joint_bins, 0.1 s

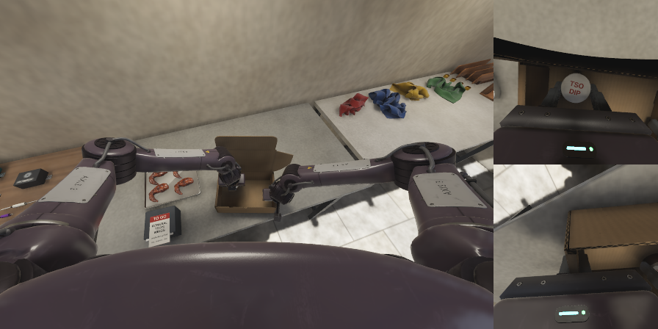R joints 68 34 -116 100 -43 -40 -33, 413 -123 825, 30 0 -95, 0 100 0, 9. L joints 67 20 -108 83 -53 -32 150, 473 64 829, 26 1 -96, 3 -100 0, 54. Torso joints 858. Base. Head 0 57. Camera 125 0 1556, 54 0 -84, 0 -100 0

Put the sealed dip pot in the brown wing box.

128 128 128 128 128 128 128 56 128 128 128 128 128 128 128 118 128 128 128 128 128 128
